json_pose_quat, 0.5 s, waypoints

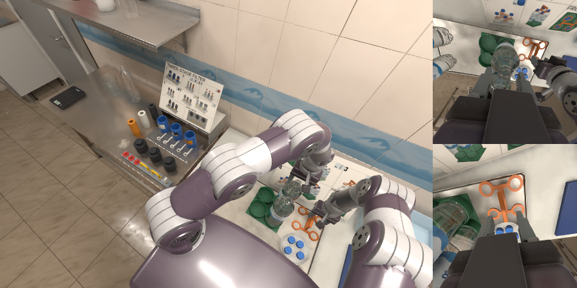R 474 -206 121, 0 0 -100, -2 -100 0, 50. L 480 -50 303, 1 0 -100, -1 -100 0, 55. Base. Camera 5 39 1058, 49 32 -81, 55 -84 0
{"right": {"position": [0.474, -0.206, 0.121], "rotation": [0.001, -1.000, 0.012, 0.001], "gripper": 0.050}, "left": {"position": [0.480, -0.050, 0.303], "rotation": [0.001, 1.000, -0.007, 0.005], "gripper": 0.055}, "base": [0.000, 0.000, 0.000]}

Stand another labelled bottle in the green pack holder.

{"right": {"position": [0.474, -0.206, 0.120]}, "left": {"position": [0.479, 0.007, 0.354], "rotation": [-0.001, 1.000, -0.007, 0.004]}}
